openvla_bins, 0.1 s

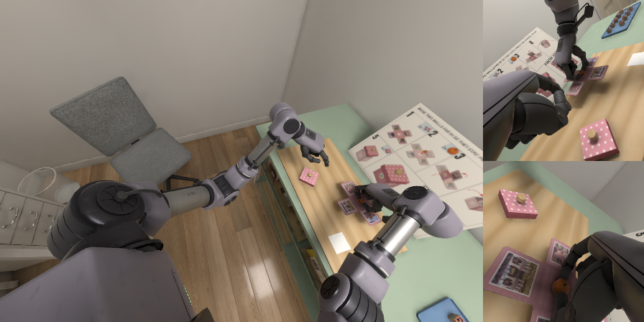R 466 155 629, 0 50 87, -11 -86 50, 8, tips 15 29 108, 22 58 109, 5 45 65, -12 42 58, -28 40 52. L 265 -6 628, 22 56 80, -91 -17 38, 0, tips 32 -78 94, 26 -110 122, 5 -40 64, -11 -37 59, -27 -36 54. Base. Camera 680, 0 -50 -87

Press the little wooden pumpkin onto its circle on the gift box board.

124 130 127 128 121 115 0 128 128 128 128 128 128 128 128 128 128 128 128 128 128 128 128 128 128 128 128 128 0 128 128 128 128 128 128 128 128 128 128 128 128 128 128 128 128 128 128
